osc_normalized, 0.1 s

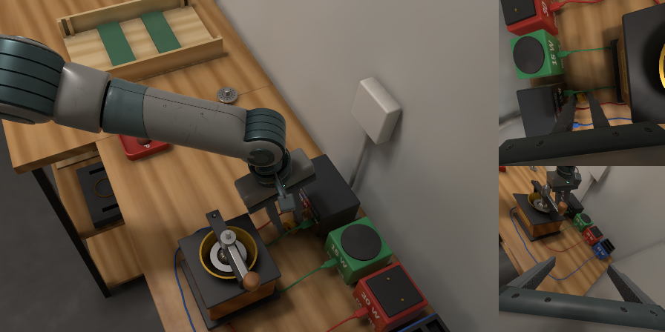R 579 -232 164, 71 31 -63, 65 -64 42, 128. L 758 86 26, 22 -8 -97, -97 -8 -22, 30. Camera 503 -313 831, 23 55 -80, 93 -36 2

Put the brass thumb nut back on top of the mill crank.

[0.000, 0.000, 0.000, 0.000, 0.000, 0.000, -1.00, 0.000, 0.001, 0.000, -0.013, -0.001, 0.011, 0.64]
